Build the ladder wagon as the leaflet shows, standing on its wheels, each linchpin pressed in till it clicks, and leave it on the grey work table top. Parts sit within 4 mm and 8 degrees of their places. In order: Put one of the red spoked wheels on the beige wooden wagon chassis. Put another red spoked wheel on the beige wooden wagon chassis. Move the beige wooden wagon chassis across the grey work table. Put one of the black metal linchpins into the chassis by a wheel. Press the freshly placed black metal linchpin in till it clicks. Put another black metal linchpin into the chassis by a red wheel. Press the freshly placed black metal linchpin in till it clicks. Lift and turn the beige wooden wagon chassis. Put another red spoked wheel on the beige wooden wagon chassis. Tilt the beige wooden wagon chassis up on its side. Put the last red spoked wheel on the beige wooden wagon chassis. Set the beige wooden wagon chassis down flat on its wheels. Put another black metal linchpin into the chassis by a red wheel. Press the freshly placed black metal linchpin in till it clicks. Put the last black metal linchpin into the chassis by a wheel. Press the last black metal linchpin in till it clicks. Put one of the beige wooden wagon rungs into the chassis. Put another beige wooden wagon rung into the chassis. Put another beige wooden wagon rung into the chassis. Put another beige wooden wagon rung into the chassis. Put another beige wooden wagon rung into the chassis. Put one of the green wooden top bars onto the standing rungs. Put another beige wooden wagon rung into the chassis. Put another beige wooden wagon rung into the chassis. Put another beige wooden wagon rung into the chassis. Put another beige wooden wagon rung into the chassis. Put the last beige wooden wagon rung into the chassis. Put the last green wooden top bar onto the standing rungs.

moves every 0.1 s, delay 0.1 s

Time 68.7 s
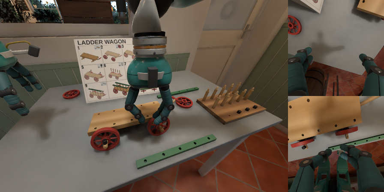C536 R508550294503599488599498511020t500481646i512518647m488518646e574468294 L416545308500600500557500418122t500570645i512431647m488431647e374469248 E497536

R552504515501504500500
R552505515501505500500
R552505515502505500500
R552504514502505499500
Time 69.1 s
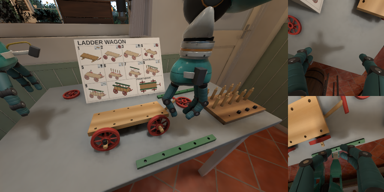C536 R531552301502599490600499504020t500481646i512518647m488518646e595467288 L416545308500600500557500418122t500570645i512431647m488431647e374469248 E497536

R552504514502505499500
R552504515502504500500e531493479
R552504515502504500500
R552503515502505500500
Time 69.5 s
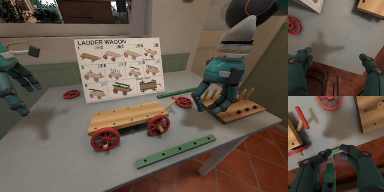C536 R554554308501600493600499497020t500481646i512518647m488518646e611464278 L416545308500600500557500418122t500570645i512431647m488431647e374469248 E497536

R552503515502505500500
R552504515503504500500
R552504515503504500500
R552505514502505499500
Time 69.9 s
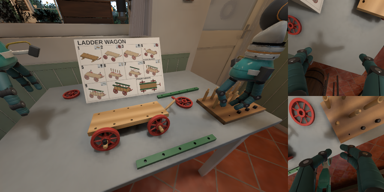C536 R577555315500600496599500490020t500481646i512518647m488518646e622463269 L416545308500600500557500418122t500570645i512431647m488431647e374469248 E497536

R550508514502505499500e510499488
R544512512502505500500
R530517508502504500500
R514520504502503500500
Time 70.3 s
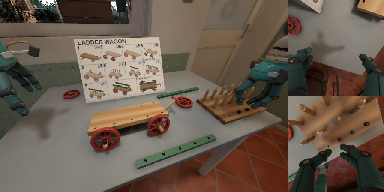C536 R597560320500600498598500482020t500481646i512518647m488518646e626463263 L416545308500600500558500418122t500570645i512431647m488431647e374469248 E497536

R504514501
hold
hold
R499509500
